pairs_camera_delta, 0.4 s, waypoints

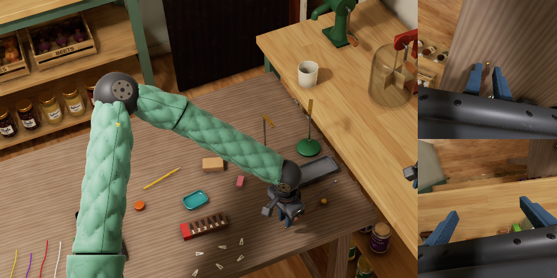R 525 143 1372, 9 68 73, -45 -62 64, 110. L 228 241 1755, 9 68 73, -56 -57 60, 20. Camera 1513, -9 -67 -73

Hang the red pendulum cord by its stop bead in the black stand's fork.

R: position x=+0 y=+0 z=+0 rotation rx=+0.1 ry=+0.0 rz=+0.0 | L: position x=+4 y=+22 z=+24
